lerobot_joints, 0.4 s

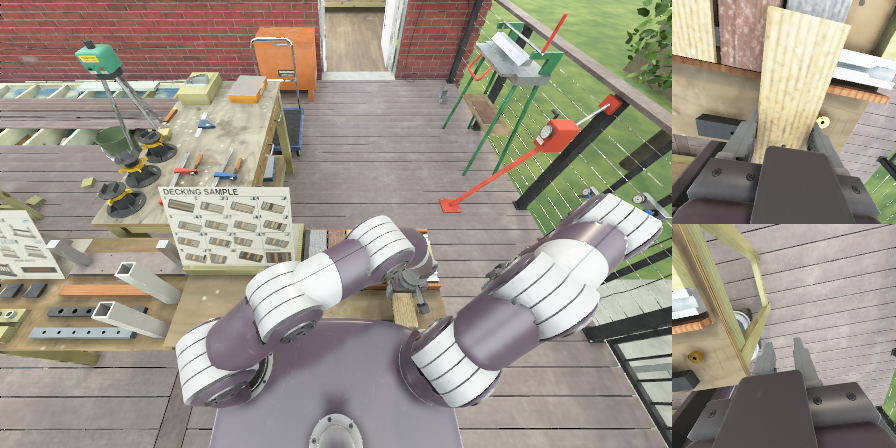R joints 54 46 24 91 0 18 -54, 291 -513 100, 1 -1 -100, 0 -100 1, 28. L joints -61 56 17 76 0 31 62, 282 -215 99, 0 1 -100, 1 -100 -1, 68. Torso joints 855. Base. Head 0 55. Camera 11 -3 881, 58 0 -82, 0 -100 0
{"right_j1.pos": 54.3, "right_j2.pos": 46.5, "right_j3.pos": 23.7, "right_j4.pos": 91.4, "right_j5.pos": 0.0, "right_j6.pos": 17.8, "right_j7.pos": -54.5, "right_grip.pos": 29, "left_j1.pos": -61.1, "left_j2.pos": 56.4, "left_j3.pos": 17.1, "left_j4.pos": 76.1, "left_j5.pos": -0.2, "left_j6.pos": 30.7, "left_j7.pos": 61.8, "left_grip.pos": 72, "t1.pos": 855.2, "forward.pos": 0.0, "left.pos": 0.0, "turn_left.pos": 0.0, "pan.pos": 0.0, "tilt.pos": 54.9}

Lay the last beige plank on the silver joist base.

{"right_j1.pos": 54.3, "right_j2.pos": 46.4, "right_j3.pos": 23.7, "right_j4.pos": 91.5, "right_j5.pos": 0.1, "right_j6.pos": 17.8, "right_j7.pos": -54.5, "right_grip.pos": 29, "left_j1.pos": -65.2, "left_j2.pos": 73.5, "left_j3.pos": 5.9, "left_j4.pos": 52.5, "left_j5.pos": 0.0, "left_j6.pos": 47.7, "left_j7.pos": 65.7, "left_grip.pos": 61, "t1.pos": 855.4, "forward.pos": -0.2, "left.pos": 0.1, "turn_left.pos": 0.0, "pan.pos": -0.1, "tilt.pos": 54.9}
